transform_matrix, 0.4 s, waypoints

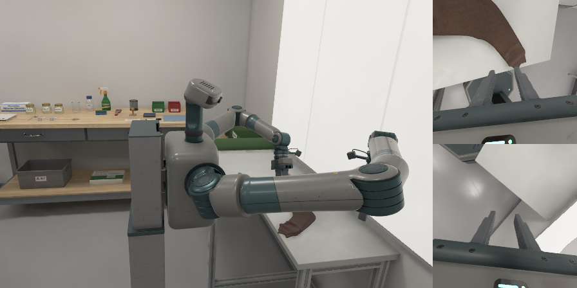R 623 -238 1010, 0 0 -100, 88 48 0, 45. L 487 128 901, -7 -44 -89, 6 -90 44, 45. Base. Camera -87 -1003 1536, 21 93 -31, 98 -21 4
right matrix: -0.478 0.878 -0.001 0.623 0.878 0.478 -0.001 -0.238 0.000 -0.001 -1.000 1.010; gripper: 0.045
left matrix: 0.996 0.062 -0.067 0.487 0.025 -0.896 -0.444 0.128 -0.088 0.441 -0.893 0.901; gripper: 0.045
base: 0.000 0.000 0.000

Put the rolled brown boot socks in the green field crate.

left matrix: 0.852 0.511 -0.115 0.444 0.237 -0.572 -0.786 0.052 -0.467 0.642 -0.608 0.906
